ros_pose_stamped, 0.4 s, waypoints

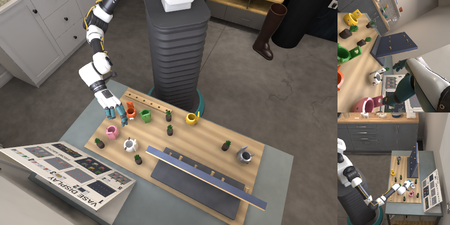R 521 -410 156, 55 -9 -83, 67 65 37, 86, tips 15 -4 124, 23 97 126, 7 97 125, -10 40 66, -21 39 59. Base. Camera 971 -278 914, -49 11 -86, 23 97 -1
pose: {position: {x: 0.5211, y: -0.4101, z: 0.1561}, orientation: {x: 0.411, y: 0.865, z: 0.081, w: 0.277}}
gripper: {position: 0.0860}
thumb: {thumb_x: 0.0150, thumb_y: -0.0039, thumb_z: 0.1242}
index: {index_x: 0.0234, index_y: 0.0971, index_z: 0.1257}
middle: {middle_x: 0.0067, middle_y: 0.0972, middle_z: 0.1254}
ring: {ring_x: -0.0099, ring_y: 0.0400, ring_z: 0.0662}
little: {little_x: -0.0214, little_y: 0.0393, little_z: 0.0594}
base: {forward: 0.0000, left: 0.0000, turn_left: 0.000}

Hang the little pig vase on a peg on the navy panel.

pose: {position: {x: 0.4879, y: -0.4329, z: 0.1221}, orientation: {x: 0.213, y: 0.932, z: 0.012, w: 0.293}}
gripper: {position: 0.0861}
thumb: {thumb_x: 0.0150, thumb_y: -0.0039, thumb_z: 0.1246}
index: {index_x: 0.0234, index_y: 0.0973, index_z: 0.1257}
middle: {middle_x: 0.0067, middle_y: 0.0974, middle_z: 0.1254}
ring: {ring_x: -0.0100, ring_y: 0.0399, ring_z: 0.0661}
little: {little_x: -0.0211, little_y: 0.0393, little_z: 0.0595}
